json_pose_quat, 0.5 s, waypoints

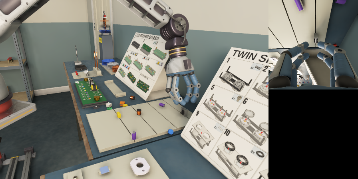R 544 -664 77, -25 -26 -93, 69 -72 2, 24, tips 19 -20 147, 18 20 146, -18 20 147, -18 -20 147. Base. Camera -45 -692 339, 87 32 -37, 35 -94 0
{"arm": {"position": [0.544, -0.664, 0.077], "rotation": [0.076, 0.913, 0.364, -0.169], "gripper": 0.024, "thumb": [0.019, -0.020, 0.147], "index": [0.018, 0.020, 0.146], "middle": [-0.018, 0.020, 0.147], "ring": [-0.018, -0.020, 0.147]}, "base": [0.000, 0.000, 0.000]}

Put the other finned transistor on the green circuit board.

{"arm": {"position": [0.545, -0.674, 0.067], "rotation": [0.073, 0.910, 0.368, -0.177], "index": [0.018, 0.020, 0.147]}}
